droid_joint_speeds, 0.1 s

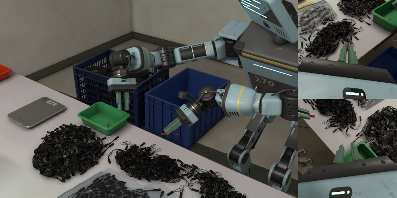R joints 105 46 -42 62 -94 83 -59, 699 -384 122, 40 46 -79, 88 -43 19, 21. L joints 124 -6 -99 73 37 -54 -125, 655 -181 78, 74 -38 -56, -59 -76 -28, 7. Torso joints 277. Camera 1502 514 865, -63 -59 -51, -68 73 -1

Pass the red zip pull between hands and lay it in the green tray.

[0.03, -0.14, 0.01, -0.09, 0.17, 0.11, -0.64, 0.81, 0.13, 0.05, -0.07, 0.02, 0.12, 0.26, -0.44, 0.96, 0.000]
